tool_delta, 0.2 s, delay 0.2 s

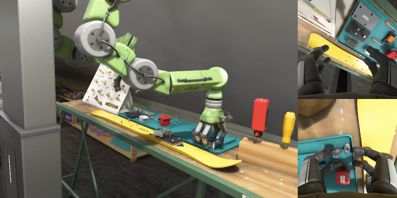R 250 365 951, 0 100 0, -83 0 -55, 23, tips 18 -20 131, 18 20 131, -18 19 131, -18 -19 131. L -105 239 1378, 0 100 0, 94 0 -33, 94, tips 18 55 147, 18 -55 147, -18 -55 147, -18 55 147. Base. Camera 1249, 1 20 98, 100 -4 0

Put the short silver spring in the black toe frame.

R499500500500500500490t500505500i500495500m500495500r500505500 L500500500500500500501t500500500i500499500m500499500r500500500 B500500500
